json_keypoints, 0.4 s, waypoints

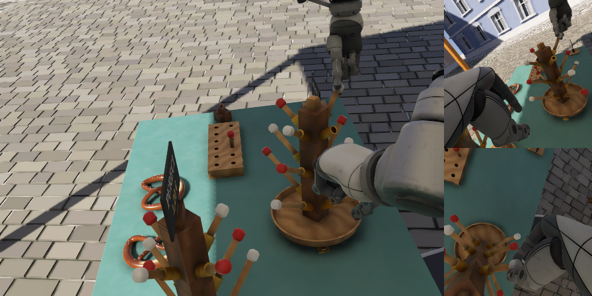R 421 -135 323, 35 62 -70, -43 -56 -71, 5, tips 16 36 134, 17 66 135, 7 48 67, -11 47 61. L 579 207 322, -8 -28 -96, -27 93 -25, 12, tips 15 -31 134, 16 -71 136, 7 -47 80, -11 -44 71. Base. Camera 835 669 772, -15 -83 -54, -96 26 -13
{"right": {"points": [379.4, -209.5, 407.5, 426.5, -127.8, 332.4, 415.7, -142.0, 314.4], "thumb": [16.1, 35.5, 134.1], "index": [16.7, 65.7, 135.4], "middle": [7.0, 48.5, 67.3], "ring": [-11.0, 46.6, 60.6]}, "left": {"points": [588.3, 240.7, 436.4, 574.6, 221.3, 317.7, 583.2, 191.8, 325.8], "thumb": [15.3, -30.8, 134.2], "index": [16.3, -70.7, 135.8], "middle": [7.2, -46.9, 79.7], "ring": [-10.9, -43.8, 70.9]}, "base": [0.0, 0.0, 0.000]}

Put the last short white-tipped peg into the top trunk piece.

{"right": {"points": [383.7, -207.1, 402.9, 429.8, -126.8, 325.9, 421.3, -138.0, 311.7], "thumb": [15.1, 50.5, 130.1], "index": [19.1, 51.6, 130.6], "middle": [6.9, 48.5, 67.7], "ring": [-10.9, 46.1, 60.4]}, "left": {"points": [588.1, 240.1, 436.6, 574.4, 221.1, 317.8, 583.2, 190.8, 326.1], "thumb": [15.1, -31.1, 134.2], "index": [16.2, -70.4, 135.8], "middle": [7.1, -47.0, 79.9], "ring": [-10.9, -43.6, 70.7]}, "base": [0.2, 0.7, 0.000]}
